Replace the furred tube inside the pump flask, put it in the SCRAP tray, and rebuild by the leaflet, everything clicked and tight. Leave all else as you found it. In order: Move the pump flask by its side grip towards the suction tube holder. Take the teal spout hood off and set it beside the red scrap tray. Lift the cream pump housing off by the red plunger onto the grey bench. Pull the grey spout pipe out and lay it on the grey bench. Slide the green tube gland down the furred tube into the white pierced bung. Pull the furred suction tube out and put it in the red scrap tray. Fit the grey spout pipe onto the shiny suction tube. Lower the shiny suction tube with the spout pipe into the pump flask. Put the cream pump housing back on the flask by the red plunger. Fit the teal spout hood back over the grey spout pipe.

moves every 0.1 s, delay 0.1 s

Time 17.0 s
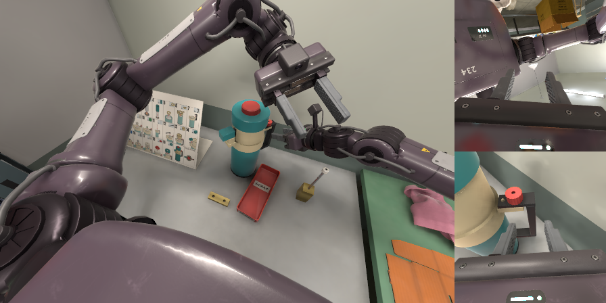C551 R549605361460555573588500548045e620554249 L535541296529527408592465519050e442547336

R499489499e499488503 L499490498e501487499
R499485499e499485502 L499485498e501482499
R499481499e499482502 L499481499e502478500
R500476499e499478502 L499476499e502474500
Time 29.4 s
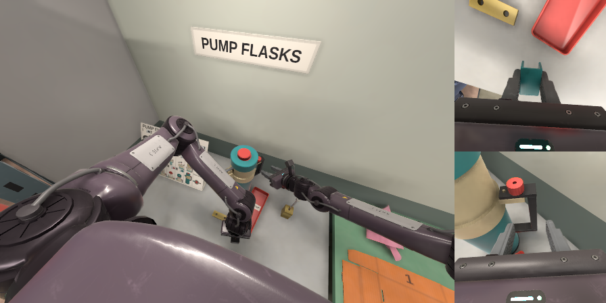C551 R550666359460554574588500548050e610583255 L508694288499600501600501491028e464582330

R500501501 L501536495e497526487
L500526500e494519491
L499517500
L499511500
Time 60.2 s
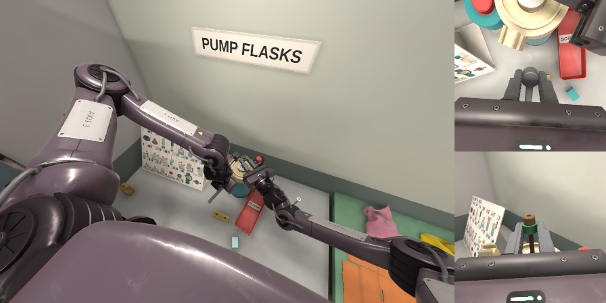C551 R518642359452500588588500548020e598600255 L499656331512595529573511433025e431550334

L491542472498488499500e508540499
L492542467490489502500
L493541463485490503500
L494539461483490503500
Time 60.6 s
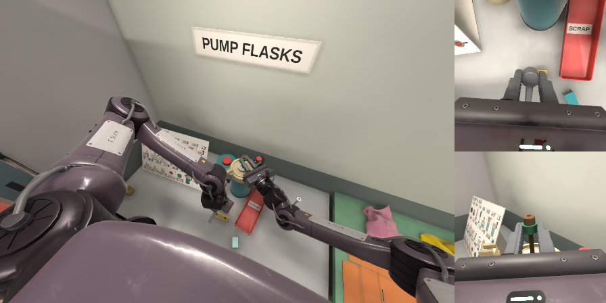C551 R518641359452500588588500548020e599600255 L495676319508595529584509447025e435568334

L494539461483490503500
L495542467485490503500
L496544473488492502500
L498542483493496501500e512523492
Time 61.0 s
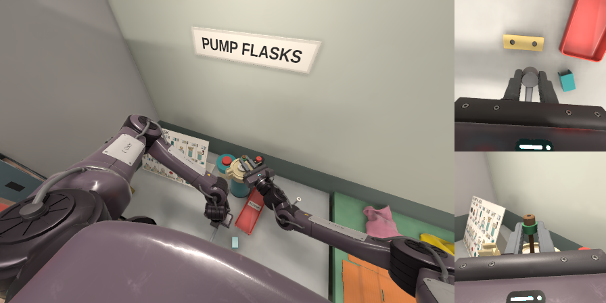C551 R518641359452500588588500548020e598600255 L492694303501600506592502460025e439581331

L499536491
L500525496
L500516498e500512494
L500511500e496511494
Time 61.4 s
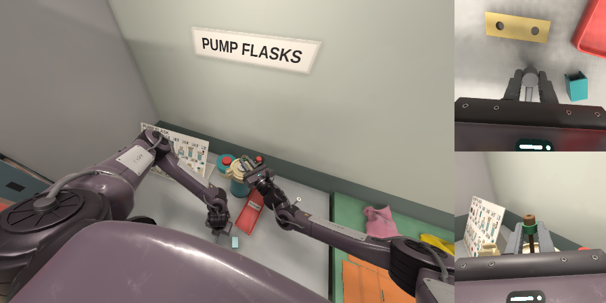C551 R518642359452500588588500548020e598600255 L491710298499600500593500463025e443590328

L499509500e497509495
hold
L500501499
hold
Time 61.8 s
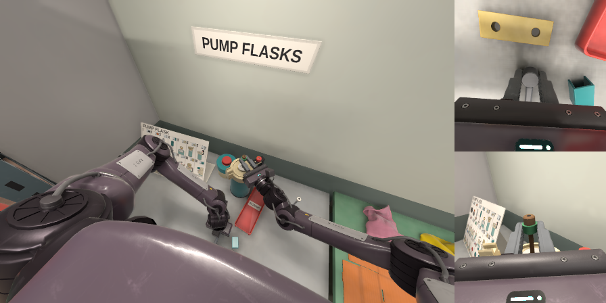C551 R518641359452500588588500548020e599600255 L491714298500600500593500463025e442593326

hold
L500499499
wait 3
L500500499500500500519
hold
hold
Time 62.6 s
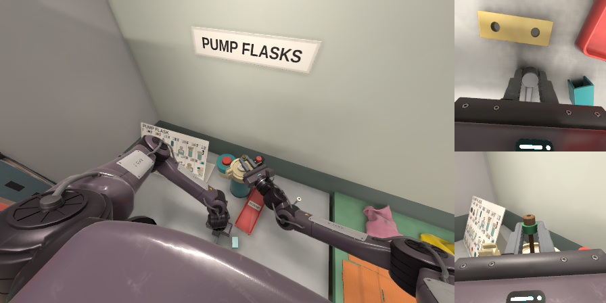C551 R518641359452500588588500548020e598600256 L491714298500600500593500463025e442593326

hold
hold
hold
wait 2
L500492499
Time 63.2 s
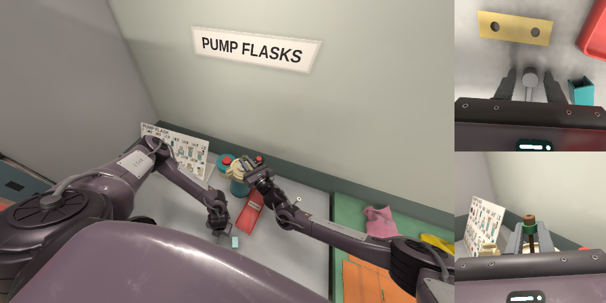C551 R518641359452500588588500548020e598600255 L491714298500600500593500463044e442593326

L500483500
L500470501
L500460501500500500492
L501454503
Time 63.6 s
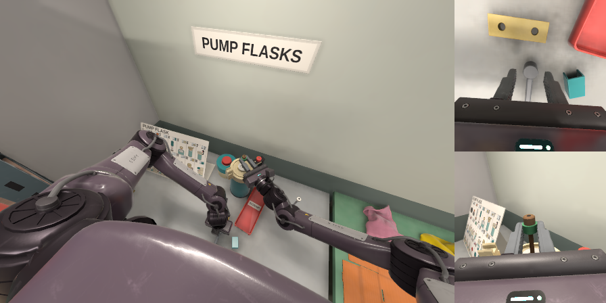C551 R518641359452500588588500548020e598600255 L491704299500600500593500463044e439590327

L502452507
L502451511500501500493e493471509
L503451514500502500500
L503452516500502501500
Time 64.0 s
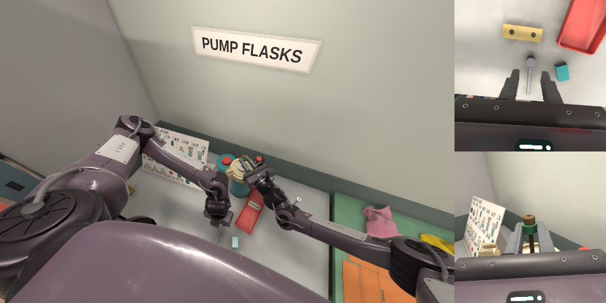C551 R518641359452500588588500548020e598600255 L492683303501600500592499462034e434579331

L503453516500502501500
L504453517
L504452517500501500500e494470503
L504452517500502500500e497463503
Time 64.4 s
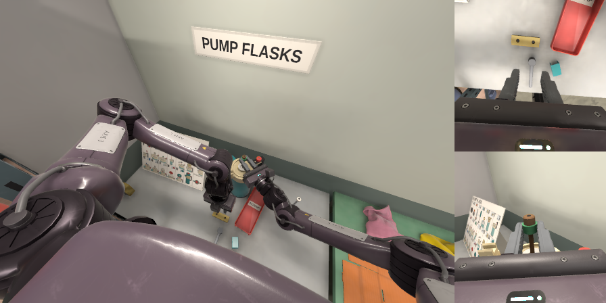C551 R518641359452500588588500548020e598600255 L494663310500600500592500460034e430567333

L504453517e501458501
L505454519500501501500e502458499
L507456521500502501500e504456497
L511459524e507457496
